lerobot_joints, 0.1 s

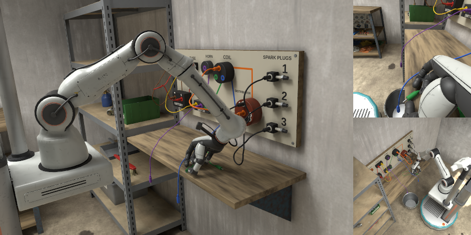R joints 21 54 89 14 87 -129, 522 -27 765, -49 19 -85, 36 93 0, 21, tips 24 37 154, 24 97 156, 8 62 105, -14 57 93, -30 55 84. Torso joints 513. Base. Camera -118 -1049 1315, 49 83 -26, 85 -52 -7
{"j1.pos": 20.9, "j2.pos": 53.9, "j3.pos": 88.6, "j4.pos": 13.7, "j5.pos": 87.4, "j6.pos": -128.7, "grip.pos": 16, "thumb_x.pos": 23.5, "thumb_y.pos": 36.6, "thumb_z.pos": 154.4, "index_x.pos": 24.0, "index_y.pos": 96.9, "index_z.pos": 156.1, "middle_x.pos": 8.4, "middle_y.pos": 61.8, "middle_z.pos": 105.0, "ring_x.pos": -13.9, "ring_y.pos": 57.5, "ring_z.pos": 93.2, "little_x.pos": -30.1, "little_y.pos": 55.2, "little_z.pos": 84.4, "t1.pos": 512.6, "forward.pos": 0.0, "left.pos": 0.0, "turn_left.pos": 0.0}

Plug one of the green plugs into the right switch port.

{"j1.pos": 20.8, "j2.pos": 54.4, "j3.pos": 88.4, "j4.pos": 13.9, "j5.pos": 86.9, "j6.pos": -128.9, "grip.pos": 16, "thumb_x.pos": 23.8, "thumb_y.pos": 36.3, "thumb_z.pos": 155.0, "index_x.pos": 24.0, "index_y.pos": 95.9, "index_z.pos": 156.1, "middle_x.pos": 8.3, "middle_y.pos": 61.9, "middle_z.pos": 105.3, "ring_x.pos": -14.0, "ring_y.pos": 57.5, "ring_z.pos": 93.4, "little_x.pos": -29.7, "little_y.pos": 55.1, "little_z.pos": 84.2, "t1.pos": 512.6, "forward.pos": 0.2, "left.pos": 0.0, "turn_left.pos": 0.0}
